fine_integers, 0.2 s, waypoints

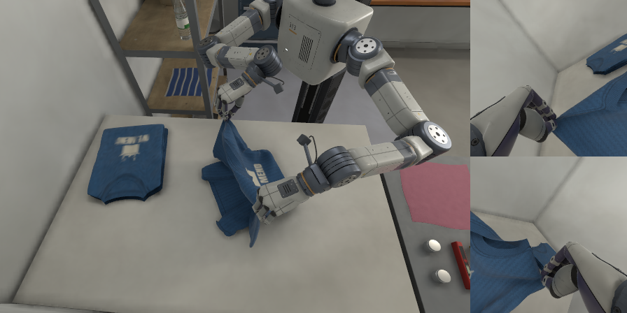R 544 80 1047, 34 -5 -94, 93 -14 35, 0, tips 15 35 123, 21 46 124, 4 43 123, -12 47 122, -28 49 109. L 655 396 1048, 33 -11 -94, -89 30 -35, 0, tips 16 -32 123, 21 -46 124, 5 -45 125, -12 -47 122, -28 -49 109. Base. Camera 827 541 1641, -31 -45 -84, -80 60 -2
54384,7959,104743,21624,18653,3374,0,1528,3515,12252,2058,4562,12393,416,4261,12312,-1238,4718,12182,-2788,4931,10943,65508,39614,104770,-16881,23622,-4196,0,1570,-3194,12338,2065,-4575,12408,458,-4474,12480,-1231,-4723,12182,-2794,-4916,10929,0,0,0

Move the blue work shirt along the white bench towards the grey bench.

48829,9139,107387,20645,18581,4158,0,1930,6743,10636,1857,2638,11299,533,3603,11919,-1235,4772,12178,-2780,4928,10943,59957,41127,107556,-16460,23095,-5300,0,1960,-6910,10514,1816,-2687,11315,514,-3539,11907,-1228,-4773,12177,-2772,-4972,10925,-51,47,4
